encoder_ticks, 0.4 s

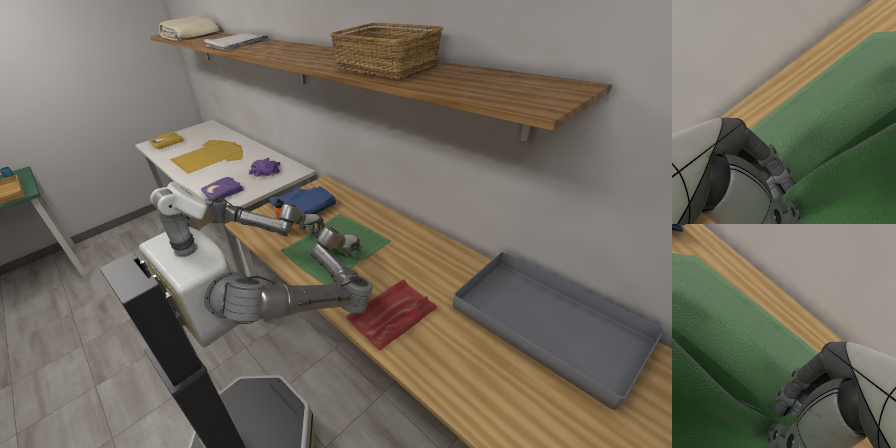R joints 58 26 -73 92 20 -74 81, 710 2 16, 11 0 -99, 99 5 11, 6, tips 18 45 131, 24 66 134, 6 67 135, -11 63 132. L joints 49 53 -68 102 25 -57 72, 713 229 17, 11 -1 -99, -99 6 -11, 7, tips 17 -43 132, 24 -66 135, 7 -67 135, -11 -61 132. Torso joints 692. Base. Camera -160 -964 1131, 52 62 -58, 72 -69 -9
2712,2346,1217,3089,2276,1211,2971,6,18,45,131,24,66,134,6,67,135,-11,63,132,2607,2654,1275,3208,2333,1401,2864,7,17,-43,132,24,-66,135,7,-67,135,-11,-61,132,692,0,0,2048

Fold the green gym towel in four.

2720,2350,1226,3103,2288,1195,2966,0,20,68,120,22,50,128,6,57,131,-11,63,131,2615,2663,1279,3223,2348,1388,2861,0,20,-69,120,23,-48,128,6,-54,131,-11,-60,132,692,0,0,2048
